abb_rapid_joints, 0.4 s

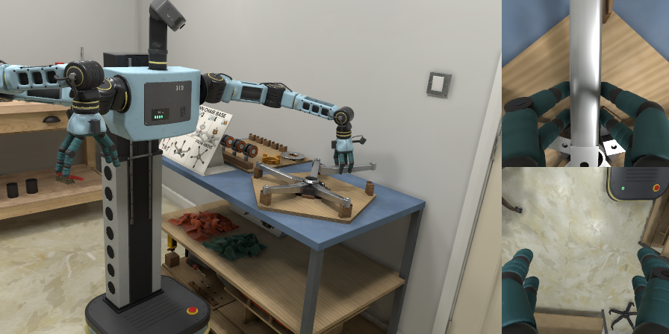R joints 57 104 -41 126 106 -98 -64, 324 -400 1045, 0 0 -100, 0 100 0, 112, tips 19 -66 131, 19 66 131, -19 66 131, -19 -66 131. L joints 69 75 -76 61 -97 76 -55, 472 617 877, 9 11 -99, 74 -67 -1, 24, tips 19 20 130, 19 -20 130, -19 -21 131, -19 21 131. Torso joints 679. Base. Camera 1289 -888 1398, -63 71 -31, 73 68 7
T_ROB_R: MoveAbsJ [56.8,104.5,-41.2,125.6,106.0,-98.5,-64.3], vmax, fine, tool0;
T_ROB_R: g_MoveTo 111.7;
T_ROB_R: Set_thumb [18.6,-65.9,131.2];
T_ROB_R: Set_index [18.6,65.7,131.2];
T_ROB_R: Set_middle [-18.6,65.7,131.2];
T_ROB_R: Set_ring [-18.6,-65.7,131.2];
T_ROB_L: MoveAbsJ [69.5,74.7,-76.2,61.3,-96.8,75.6,-55.0], vmax, fine, tool0;
T_ROB_L: g_MoveTo 24.1;
T_ROB_L: Set_thumb [18.7,19.9,129.7];
T_ROB_L: Set_index [18.6,-20.4,130.4];
T_ROB_L: Set_middle [-18.6,-21.3,130.8];
T_ROB_L: Set_ring [-18.6,20.7,130.7];
Set_torso [679.1];
Set_base [0.0,0.0,0.0];

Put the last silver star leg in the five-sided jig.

T_ROB_R: MoveAbsJ [56.8,104.6,-41.3,125.6,106.1,-98.4,-64.4], vmax, fine, tool0;
T_ROB_L: MoveAbsJ [67.4,71.0,-77.0,57.6,-96.9,71.8,-55.7], vmax, fine, tool0;
T_ROB_L: g_MoveTo 9.4;
T_ROB_L: Set_thumb [18.7,2.8,122.6];
T_ROB_L: Set_index [18.6,9.4,116.0];
T_ROB_L: Set_middle [-18.6,9.6,115.3];
T_ROB_L: Set_ring [-18.6,-10.0,115.4];
Set_base [0.0,-0.1,0.0];
